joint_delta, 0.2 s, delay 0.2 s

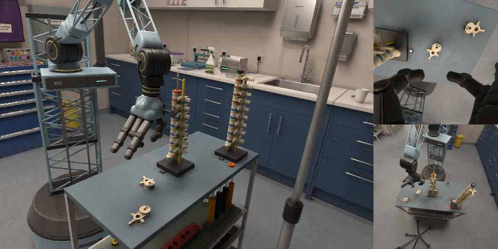R joints -26 47 -20 87 15 52 65, 784 159 172, -4 -6 -100, 47 -88 3, 45, tips 0 -36 158, 30 124 157, 0 33 160, -30 122 159. Torso joints 570. Camera 1521 -140 557, -79 49 -36, 50 86 6

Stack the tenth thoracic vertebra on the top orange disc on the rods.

R486579469488590429692501t500500500i500500500m500500500r500504497
